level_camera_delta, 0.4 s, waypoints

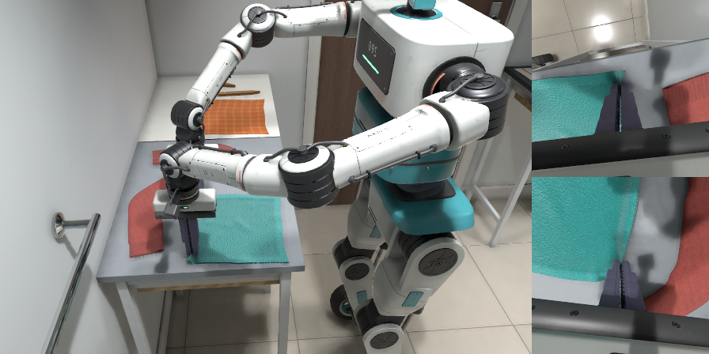R -183 744 878, 0 100 0, -100 0 -4, 4. L -174 744 700, 0 100 1, -100 0 -4, 4. Base. Camera 1564, 0 60 80, 100 0 0

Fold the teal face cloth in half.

R539450503500500500496 L539449501500500500496
